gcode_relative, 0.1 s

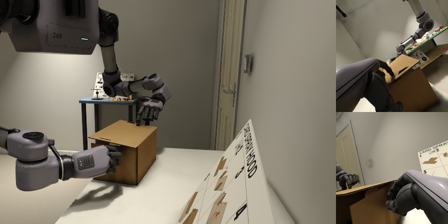R 363 -115 97, -7 91 -42, 85 28 45, 8, tips 15 35 124, 21 57 125, 5 59 125, -11 40 66, -27 38 59. L 305 141 130, 3 -49 -87, -25 84 -48, 45, tips 15 -6 122, 24 -88 122, 5 -44 74, -11 -40 66, -27 -37 59. Base. Camera 825 -655 385, -45 87 -20, 89 46 3

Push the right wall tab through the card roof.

T1 G91 G1 X-0.3 Y1.6 Z0.1 A0.0 B0.0 C0.0 S9.1
T2 G91 G1 X0.0 Y0.0 Z0.0 A0.0 B0.0 C0.0 S43.6
